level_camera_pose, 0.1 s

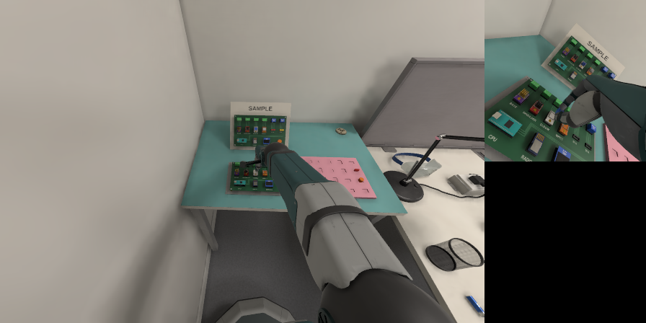R 61 537 436, -10 99 6, 4 -5 100, 1, tips 15 35 125, 16 57 126, 7 45 64. Base. Head 83 49. Camera 605, 0 76 65, 100 0 0
R515634359490599506504495600001t500500500i500500500m500500500 B500500500 E500500

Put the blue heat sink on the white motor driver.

R515634359489599506505494600000t500507498i501492498m500499500 E501500
